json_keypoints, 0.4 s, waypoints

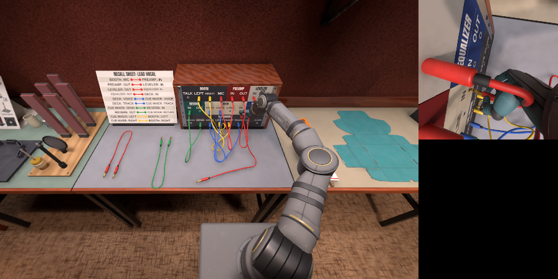R 688 -8 136, 59 69 -42, -10 -45 -89, 1, tips 13 30 90, 16 49 93, 5 38 52. Base. Head 0 49. Camera 17 158 710, 66 0 -75, 0 -100 0
{"arm": {"points": [616.6, -90.1, 186.7, 689.0, -3.0, 145.7, 686.8, -12.4, 127.1], "thumb": [12.8, 29.7, 89.9], "index": [16.0, 49.1, 92.9], "middle": [5.2, 37.5, 52.1]}, "base": [0.0, 0.0, 0.000], "head": [-0.001, 0.851]}

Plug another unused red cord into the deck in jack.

{"arm": {"points": [618.8, -91.3, 189.1, 691.4, -4.4, 148.1, 689.4, -13.4, 130.4], "thumb": [15.8, 39.9, 85.1], "index": [17.3, 36.9, 85.7]}, "base": [0.1, 0.1, 0.000]}
